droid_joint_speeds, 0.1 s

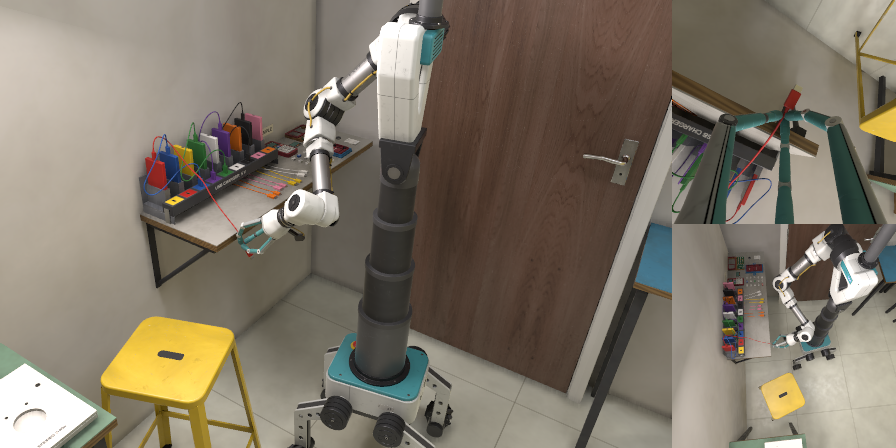R joints 48 5 -127 93 3 -96 45, 431 69 794, 73 -15 -67, 21 98 0, 3, tips 0 -9 200, 6 5 200, -4 4 200. Torso joints 521. Base. Camera -278 1327 1737, 27 -81 -52, -94 -34 4

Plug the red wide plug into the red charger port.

[0.00, 0.00, 0.00, 0.00, 0.00, 0.00, 0.00, 0.85, 0.000, -0.012, 0.003, 0.016, 0.014, 0.001, -0.023, 0.011, 0.003, 0.000, 0.000, 0.000, 0.00]
